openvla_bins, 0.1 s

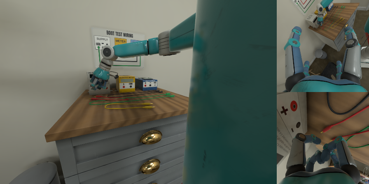R -241 -16 529, -45 85 26, -10 24 -97, 18, tips 0 -15 111, 7 0 74, 0 16 111, -5 0 74. L -328 -255 -99, 20 35 92, 97 -20 -13, 126, tips 0 73 123, 73 0 123, 0 -73 123, -73 0 123. Base. Head -58 13. Camera 157, 0 -97 -23

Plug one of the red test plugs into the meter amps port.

128 128 128 128 128 128 35 128 128 128 125 128 130 128 127 128 128 128 128 128 128 128 128 128 128 255 128 128 128 128 128 128 128 128 128 128 128 128 128 128 128 128 128
